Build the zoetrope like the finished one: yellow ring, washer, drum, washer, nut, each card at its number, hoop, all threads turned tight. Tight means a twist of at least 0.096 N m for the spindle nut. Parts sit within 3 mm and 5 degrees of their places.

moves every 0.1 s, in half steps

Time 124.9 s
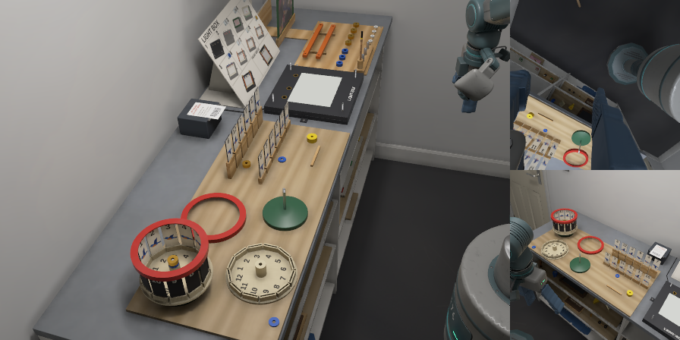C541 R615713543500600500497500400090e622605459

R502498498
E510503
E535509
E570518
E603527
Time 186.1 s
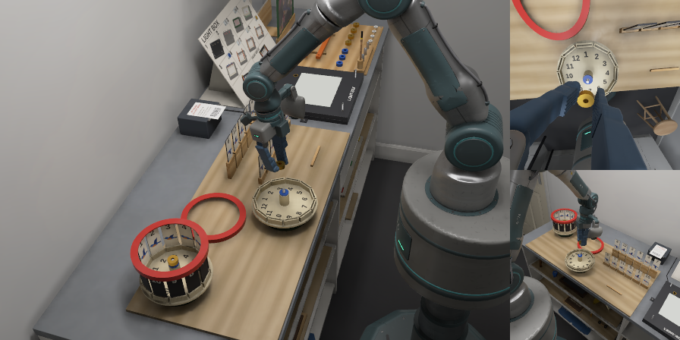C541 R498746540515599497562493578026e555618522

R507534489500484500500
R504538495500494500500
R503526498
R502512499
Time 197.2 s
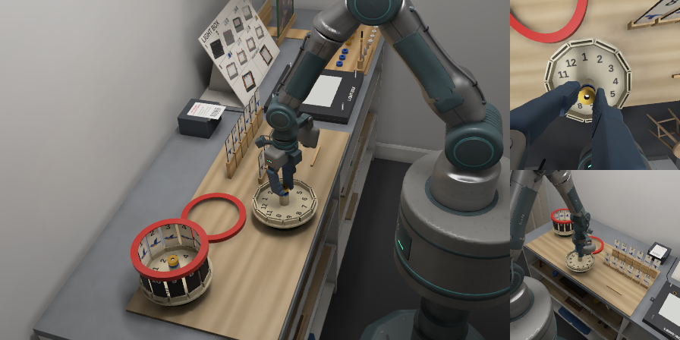C541 R500766538500600500574500567026e549622523

R506498487499610501500
R504498486500616500500
R501498485499618502500
R498498486500618502500
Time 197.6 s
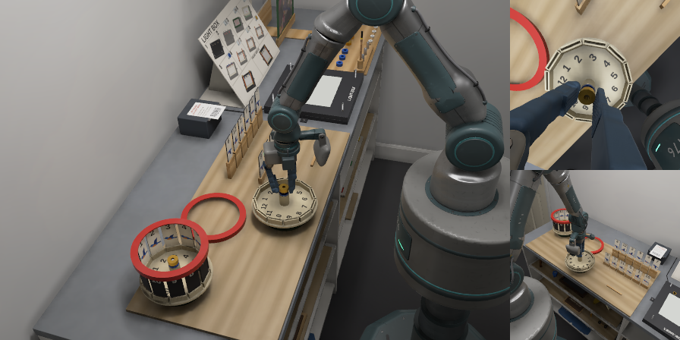C541 R501766536500600501600500494026e550621522

R495498486498620502500
R493498487499620502500
R490498489499620503500
R490498490500618503500
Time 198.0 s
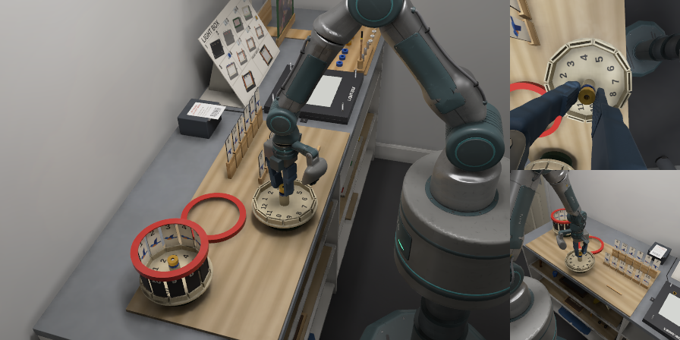C541 R500766533501600500563500422026e549622521

R488498495500618503500
R488498498501620503500
R487498501499620502500
R488498503500620502500
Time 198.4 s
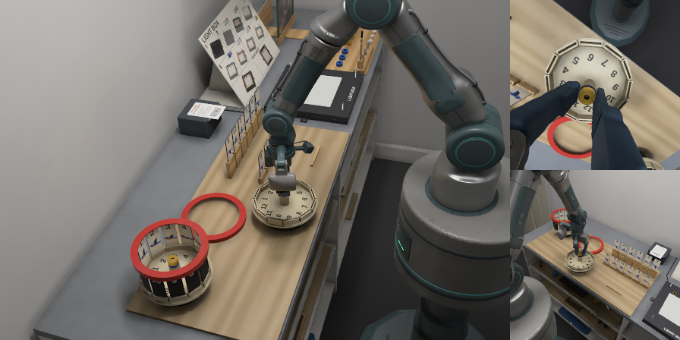C541 R497766532501600500486500401026e548622521

R489498506502618502500
R490498508503618501500
R493498511501620502500
R495498513501620501500
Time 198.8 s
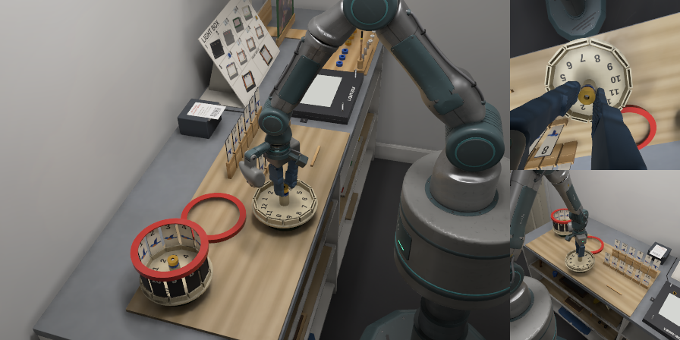C541 R495766534500600499417500444026e547623521

R498498513502618501500
R501498513502618501500
R504498513502618500500
R506498512502620500500
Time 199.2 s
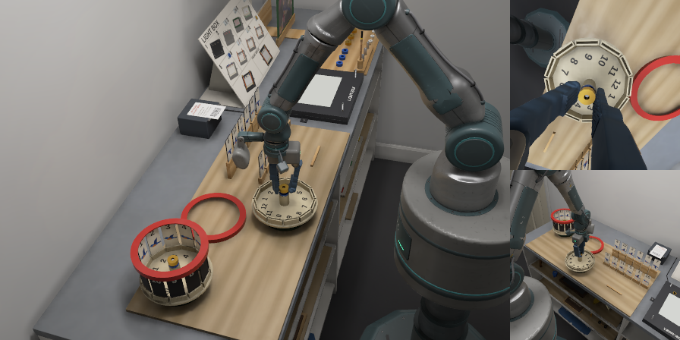C541 R495766536500600500403500523026e547624523

R511498510502620500500
R511498510500618500500
R512498506500606500500
R513498503501592498500
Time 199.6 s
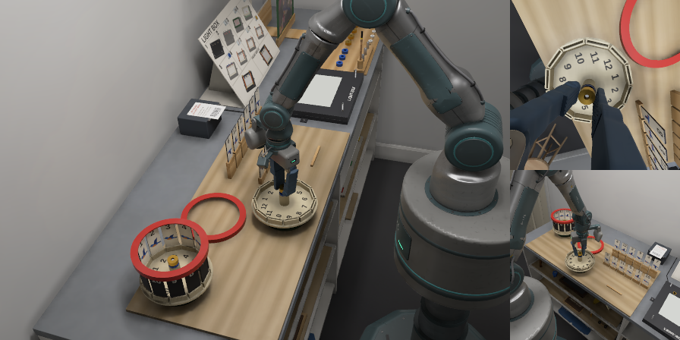C541 R496766538499600500449500586026e548623524

R511498502501566498500
R509498499501542498510
R504498499500520500500
R504498499
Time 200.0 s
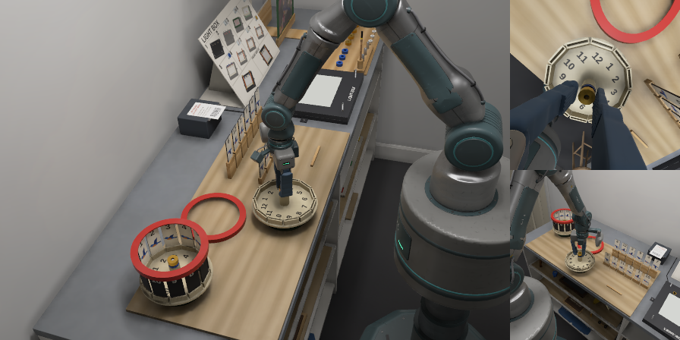C541 R497766539500600500481500598035e548623524

hold
hold
hold
R502498500500498500500
R499498504500494500500
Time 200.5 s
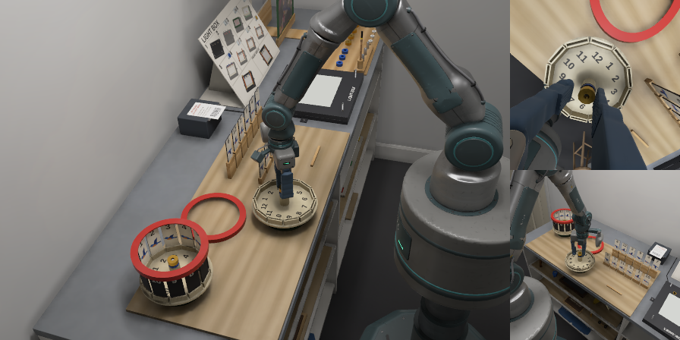C541 R497766539500600500481500598036e548623524

R497498504500482500500
R496496501500464500500
R493496496500434500500
R490496491500406500500
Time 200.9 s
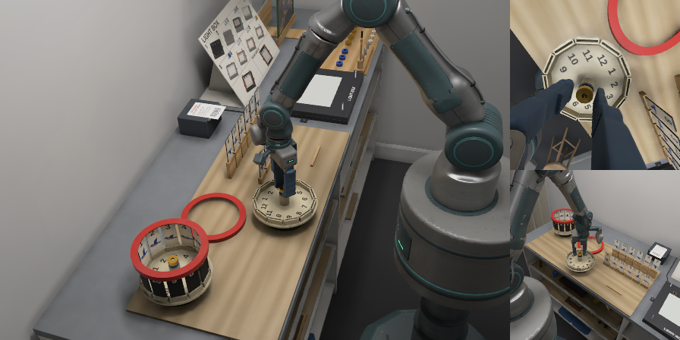C541 R496766539500600500450500586036e548623524

R491498487500390500500
R492498487500384500500
R494498484500382500500
R497498483500382500500
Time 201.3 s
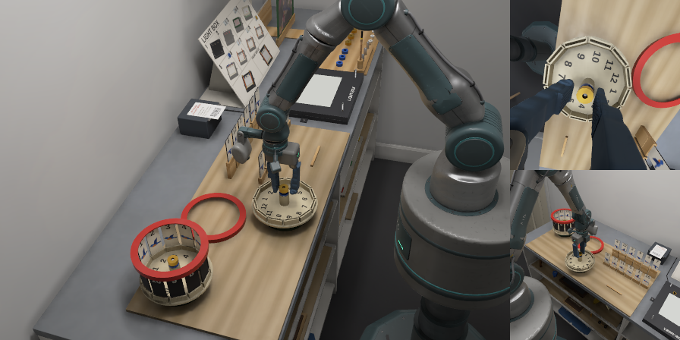C541 R494766537501600500403501524036e546624523

R500498483501382502500
R504498483500380502500
R507496482500380500500
R511498484500382500500
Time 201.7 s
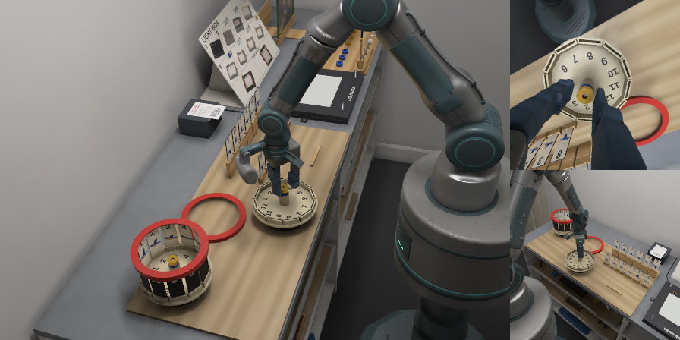C541 R494766533500600501417500444036e547623521

R514498487498382499500
R516498490498382499500
R517496492500382500500
R518498496500382500500
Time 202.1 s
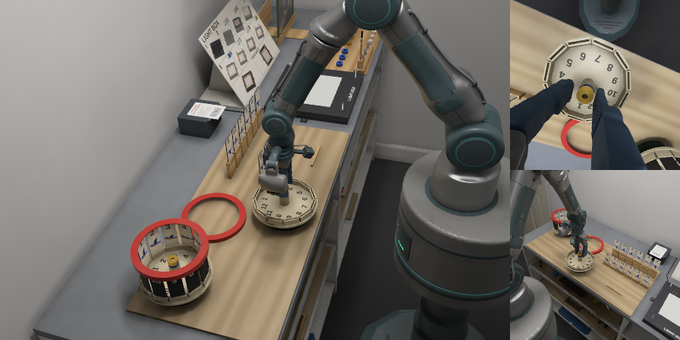C541 R497766532500600500484500401036e548622520

R518498499500380500500
R518498503500380500500
R517498507500382500500
R516498508501382498500
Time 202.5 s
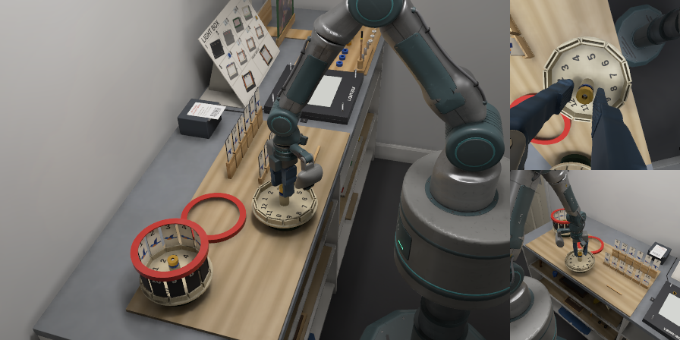C541 R500766533500600500562500421036e549621521

R511496512501380498500
R510496513500380500500
R507498514500382500500
R504498516500382500500
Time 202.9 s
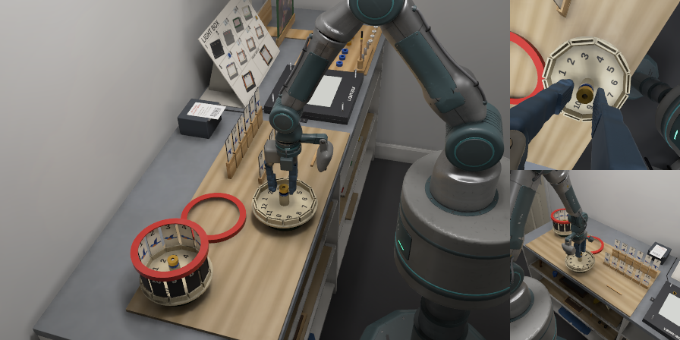C541 R502766535500600500600500493036e550621522

R500498514502382500500
R498498514502384500500
R495498511500392500500
R493498510500408500500
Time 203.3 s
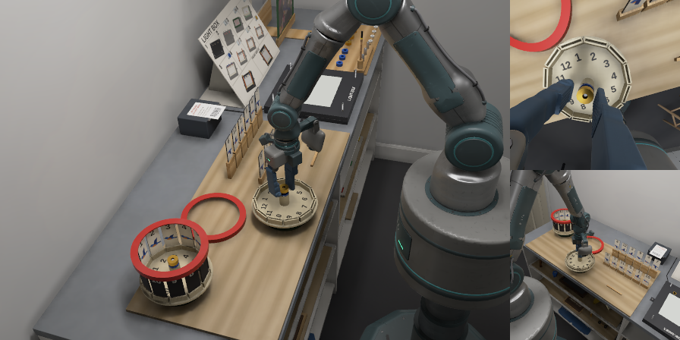C541 R501766538500600500576500565036e550622523

R495498504500434500500
R496498499501458501485
R497496497501478502500
hold
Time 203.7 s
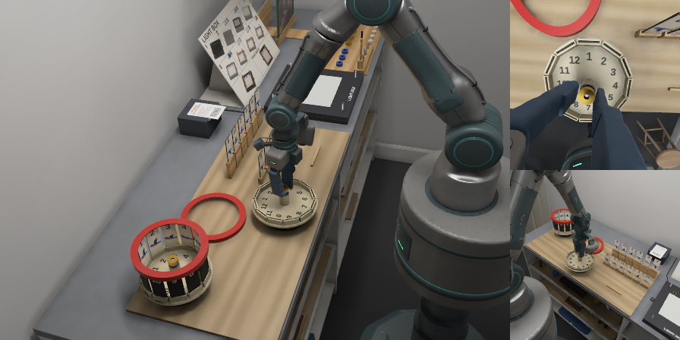C541 R500766538500600500556500583026e549622524

R502498499500500500500
hold
hold
R503498498500516500492
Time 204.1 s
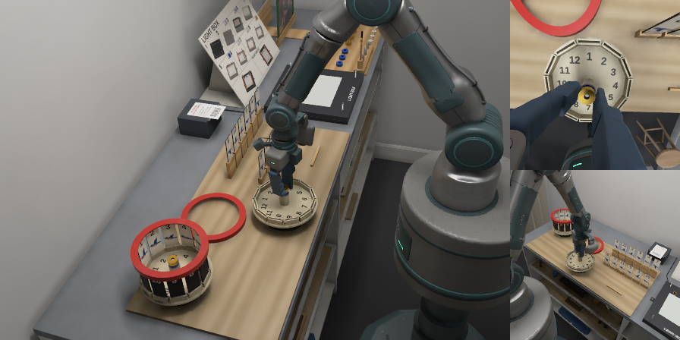C541 R500766538500600501557499582026e549622523

R504498495498536501500
R507498493498568501500
R507498489498594501500
R506498487500610500500
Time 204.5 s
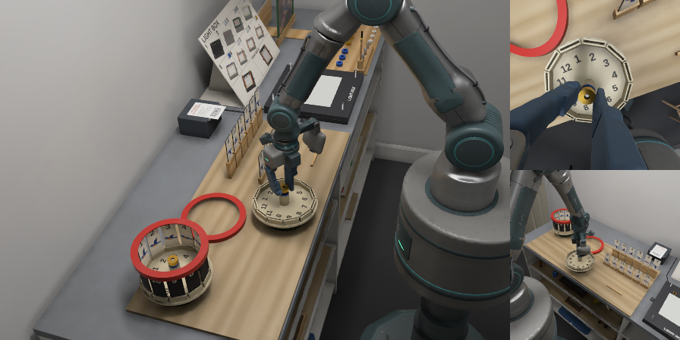C541 R501766537500600501590500544026e549622523

R504498486499616502500
R501498485499618502500
R498498486498618502500
R495498486498618502500
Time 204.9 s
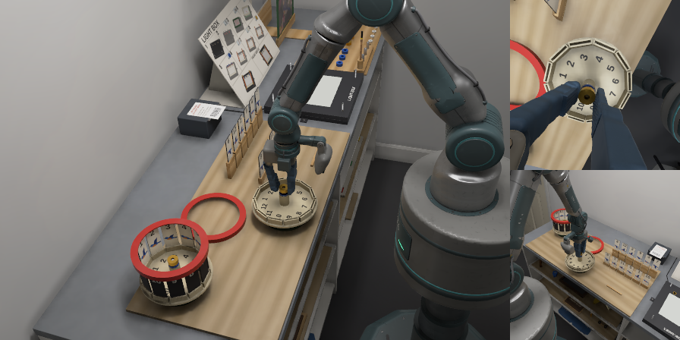C541 R501766535500600500593500464026e549621522

R494498487499620502500
R491498491501620502500
R491498492500620503500
R488498495500618503500
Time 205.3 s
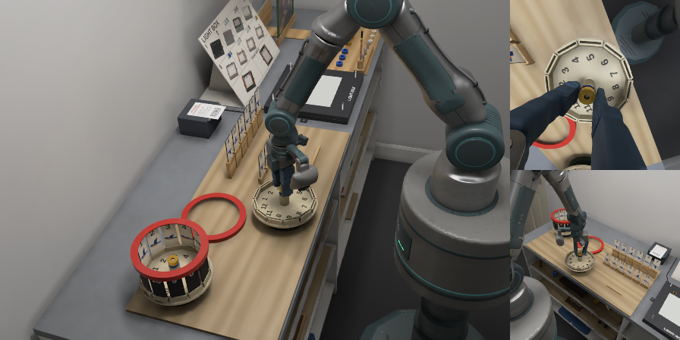C541 R499766533501600500536500407026e549622521

R488498498499618502500
R487498501499620502500
R490498503502620502500
R491498505502620502500
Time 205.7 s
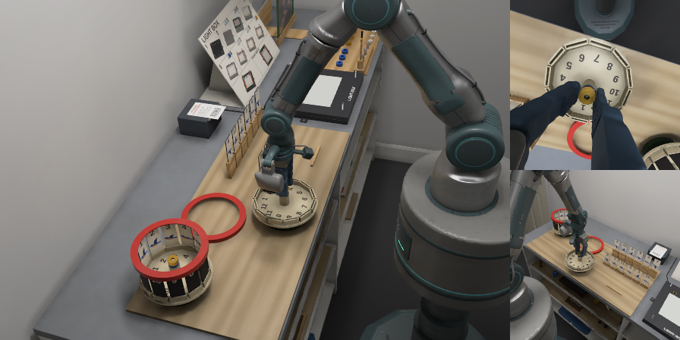C541 R496766533501600500456500410026e547623521

R492498507501618502500
R495498510501618502500
R497498511501620501500
R499498512502620501500
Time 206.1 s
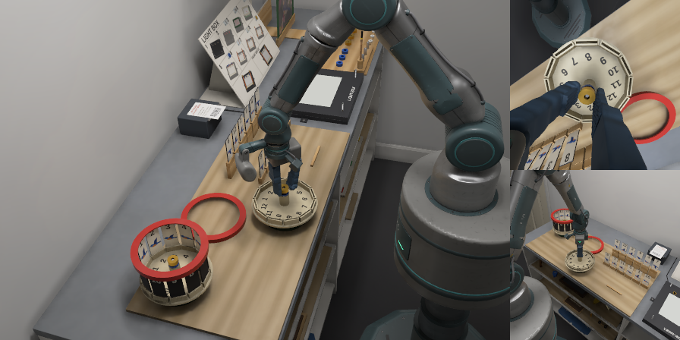C541 R495766535500600500404500472026e547623522

R502498512502620501500
R504498513500618500500
R506498512500618500500
R511498510502618500500
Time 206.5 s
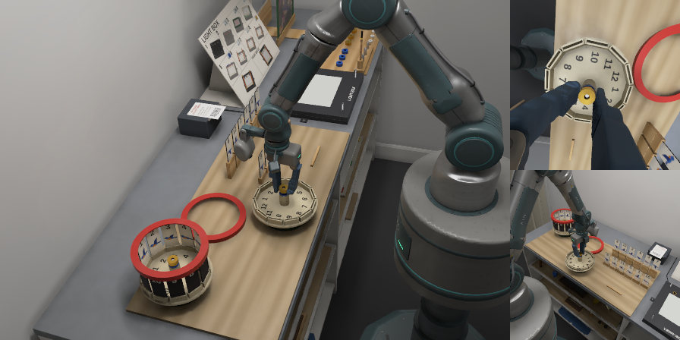C541 R495766537500600499414500552026e547624523

R511498508502618499500
R512498506502608499500
R511498502500592500500
R509498501500566500500
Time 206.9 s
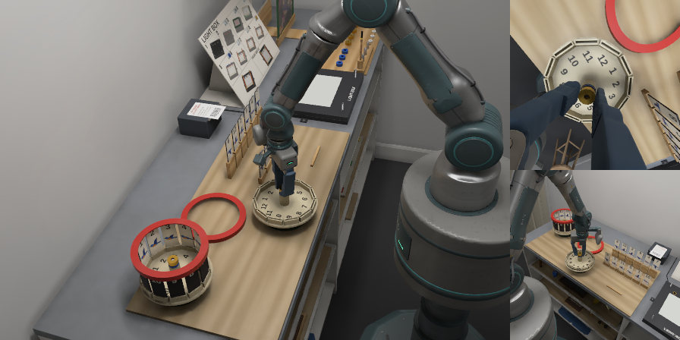C541 R497766539499600500468500595026e548623524

R507498499500544500510
R504498499501522498500
hold
hold
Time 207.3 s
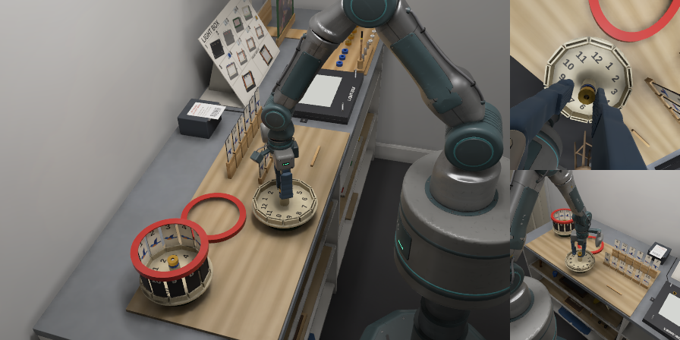C541 R497766539500600500482500598036e548623524

hold
hold
R502498500500496502500
R501498504500492502500
R499496504500480500500
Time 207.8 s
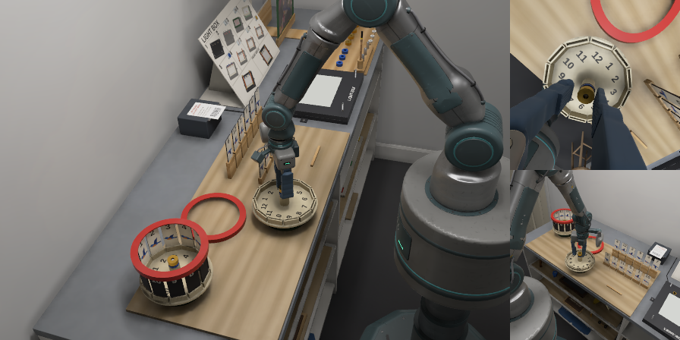C541 R497766540500600500478500598036e548623524

R496496501500464500500
R491498496500434500500
R490498492500408500500
R490498489500390500500
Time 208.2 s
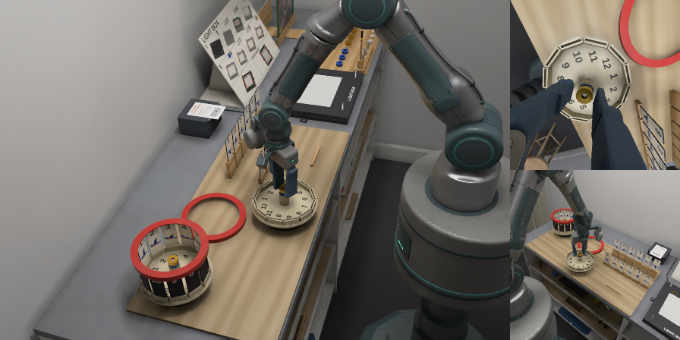C541 R495766539500600500434500575036e547624524

R493498485500384500500
R495498483500382500500
R497498483500382500500
R500498483500382500500
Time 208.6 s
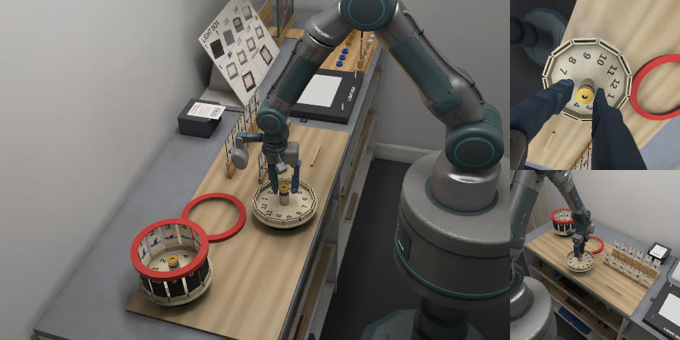C541 R494766536500600500400500503036e546624522

R504498483500382500500
R507496482500382500500
R511496484500380500500
R514498487500380500500
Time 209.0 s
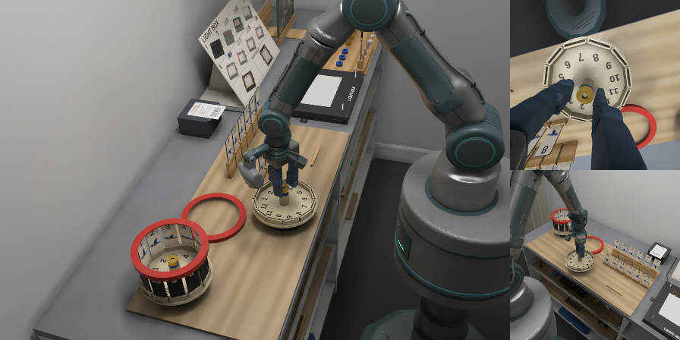C541 R495766533500600501430501428036e547623521

R515498489500382500500
R517498492499382498500
R518498496499382498500
R519498501500382500500
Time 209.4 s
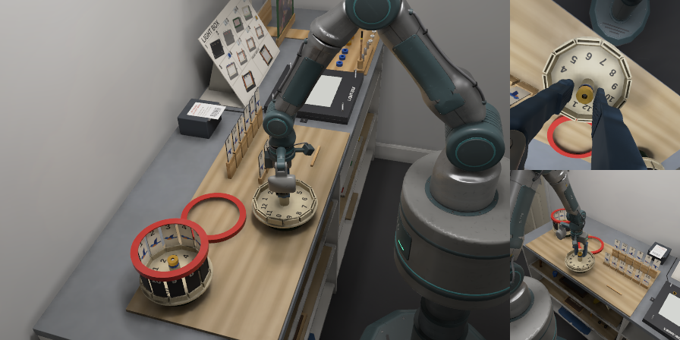C541 R498766532500600500505500400036e548622520

R518496503500382500500
R517496507500380500500
R514498508500380500500
R512498510500382500500
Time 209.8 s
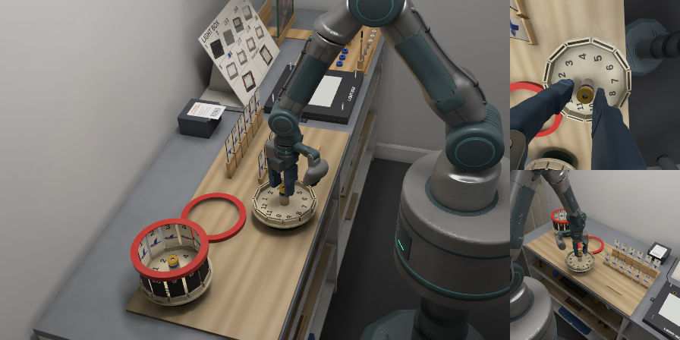C541 R501766533499600500577500436036e549621521

R510498513501382499500
R507498514502382499500
R504498516502380499500
R501498516500380500500
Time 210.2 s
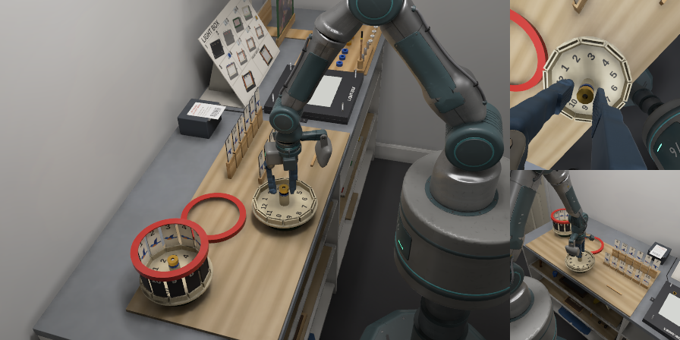C541 R502766536500600500599500513036e550621522

R498498514500382500500
R495498511500394500500
R494496508502408501500
R495496504502434501500
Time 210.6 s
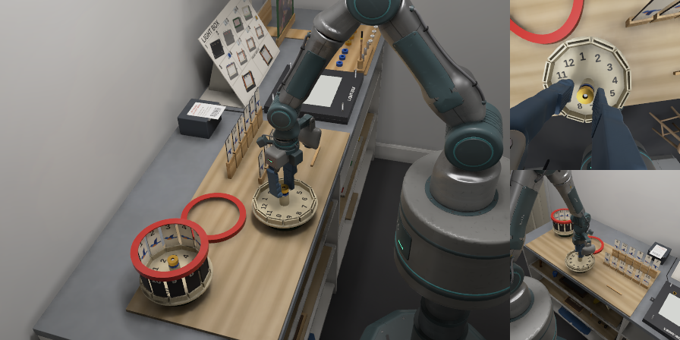C541 R500766539500600500567500575036e549622524

R496498499500458500485
R497498497500480500500
hold
hold
hold
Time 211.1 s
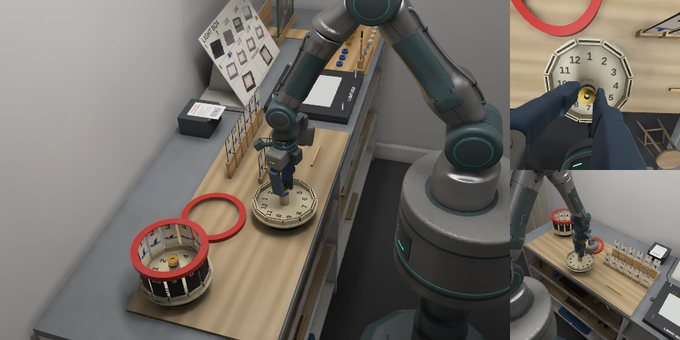C541 R500766538500600500556500583026e549622524

R502498499500500500492
hold
hold
R503498498500516500500
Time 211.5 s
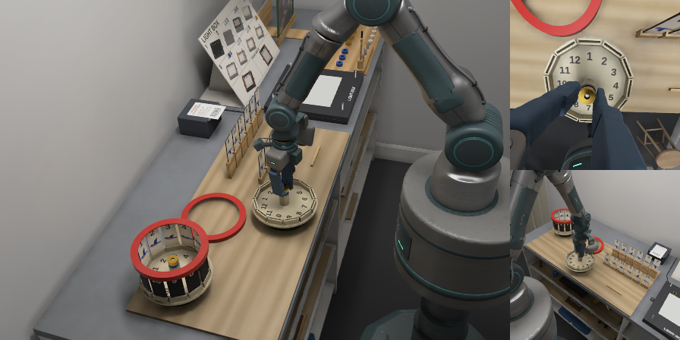C541 R500766538500600500556500583025e549622524

R504498495500536500500
R505498494500568500500
R507498489500594500500
R505498488500610500500
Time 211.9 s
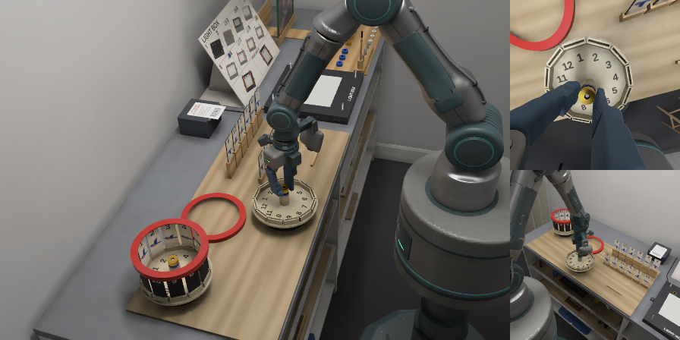C541 R501766537500600500585500552025e549622523

R504498486499616502500
R501498485499618502500
R498498486500620502500
R495498486498620502500
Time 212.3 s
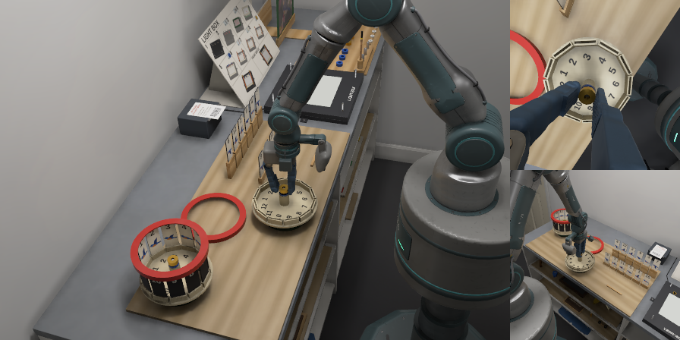C541 R501766535500600501597500474025e549622522

R495498489499620502500
R493498490499618503500
R491498492500618503500
R489498494499620502500
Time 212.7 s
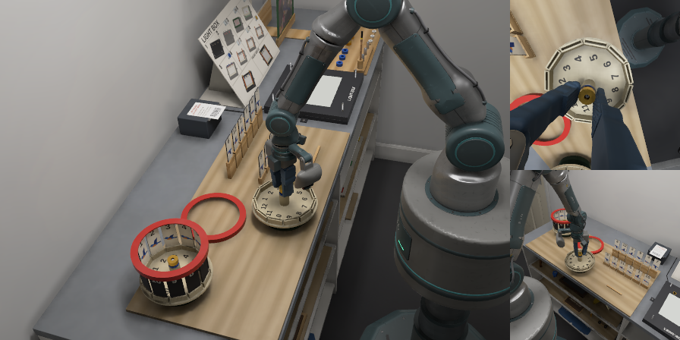C541 R499766533500600500546500411025e548622521

R488498496499620502500
R487498501501620502500
R488498503502618502500
R491498505500618502500
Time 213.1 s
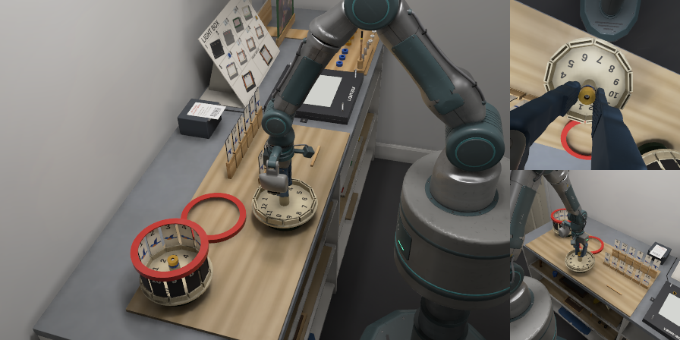C541 R497766533500600500465500406025e547623521

R492498507501618502500
R494498509501620502500
R497498511501620501500
R499498512500620500500
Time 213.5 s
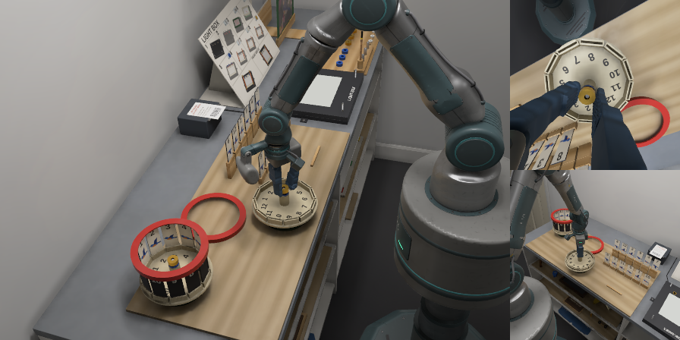C541 R495766534500600500407500462025e547624522

R501498513500618500500
R504498513502618500500
R506498512502618500504
R509498510502620500500
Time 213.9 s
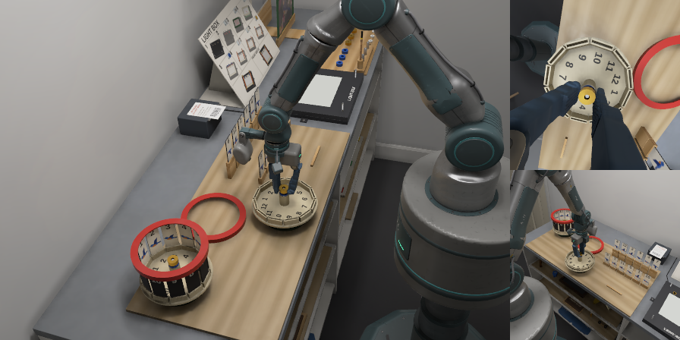C541 R495766537500600500409500542025e547624523

R510498508500618500500
R512498506500608500500
R512498505500592500500
R511498502501566498500
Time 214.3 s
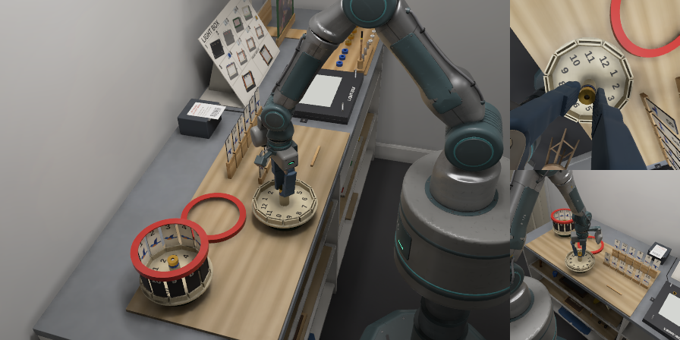C541 R496766539499600500462500593025e548623524

R508498501501542498511
R504498499501522498500
hold
hold
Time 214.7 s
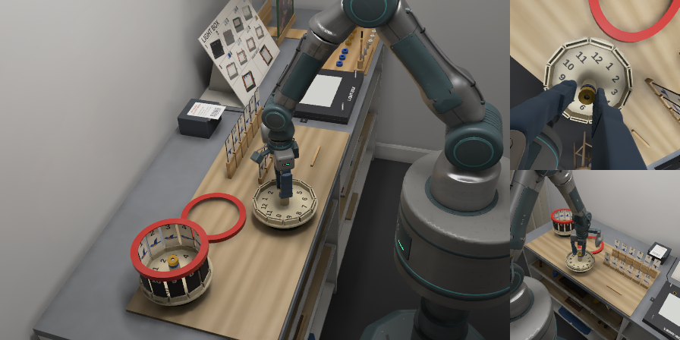C541 R497766539500600500482500598036e548623524

hold
hold
R502498502500496500500
R501498504500492500500
R497498504500480500500
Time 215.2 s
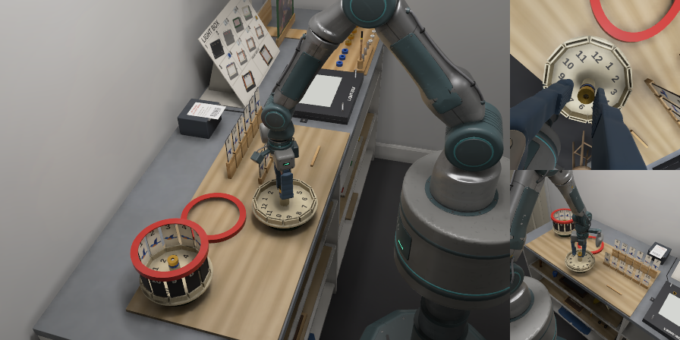C541 R497767539500600500479500598036e547623524

R496496499500464500500
R493496496500434500500
R490498492500406500500
R490498489500388500500
